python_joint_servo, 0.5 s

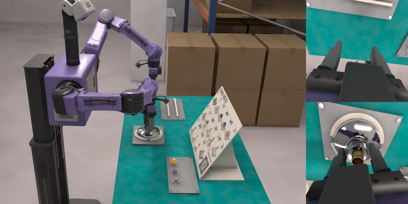R joints 98 16 77 103 -57 -93 -89, 408 25 66, 0 0 -100, -39 92 0, 54. L joints 168 45 5 121 -34 -73 49, 418 327 157, 0 0 -100, 0 -100 0, 66. Torso joints 717. Base. Camera 473 -1591 937, -3 91 -42, 100 4 2
right.servo_j([1.702, 0.279, 1.342, 1.800, -1.000, -1.625, -1.555])
right.gripper.move(0.054)
left.servo_j([2.941, 0.789, 0.089, 2.114, -0.586, -1.268, 0.850])
left.gripper.move(0.066)
torso.move(0.717)
base.move(0.000, 0.000, 0.000)

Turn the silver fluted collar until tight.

right.servo_j([1.628, 0.297, 1.416, 1.805, -1.028, -1.709, -2.090])
left.servo_j([2.944, 0.788, 0.089, 2.113, -0.580, -1.273, 0.850])
torso.move(0.715)
